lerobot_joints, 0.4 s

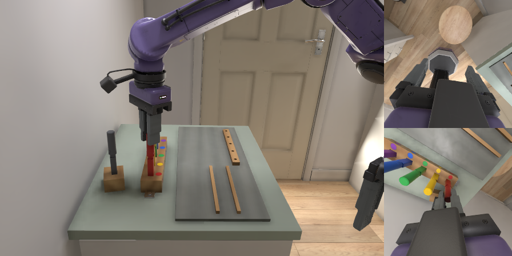R joints 129 9 -31 70 41 -73 158, 559 -484 134, 1 -1 -100, -10 100 -1, 17. L joints 142 -4 40 91 -5 -69 67, 471 -4 167, 0 0 -100, 0 -100 0, 94. Torso joints 694. Camera 834 57 421, -54 -74 -40, -82 58 3
{"right_j1.pos": 128.8, "right_j2.pos": 9.0, "right_j3.pos": -31.3, "right_j4.pos": 69.7, "right_j5.pos": 41.3, "right_j6.pos": -73.1, "right_j7.pos": 157.9, "right_grip.pos": 18, "left_j1.pos": 142.3, "left_j2.pos": -3.8, "left_j3.pos": 39.6, "left_j4.pos": 90.8, "left_j5.pos": -5.1, "left_j6.pos": -69.1, "left_j7.pos": 66.9, "left_grip.pos": 100, "t1.pos": 694.1}

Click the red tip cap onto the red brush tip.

{"right_j1.pos": 128.2, "right_j2.pos": 9.7, "right_j3.pos": -31.2, "right_j4.pos": 68.5, "right_j5.pos": 41.5, "right_j6.pos": -74.6, "right_j7.pos": 158.6, "right_grip.pos": 0, "left_j1.pos": 141.8, "left_j2.pos": -4.3, "left_j3.pos": 39.6, "left_j4.pos": 89.8, "left_j5.pos": -4.7, "left_j6.pos": -69.9, "left_j7.pos": 67.0, "left_grip.pos": 100, "t1.pos": 692.7}
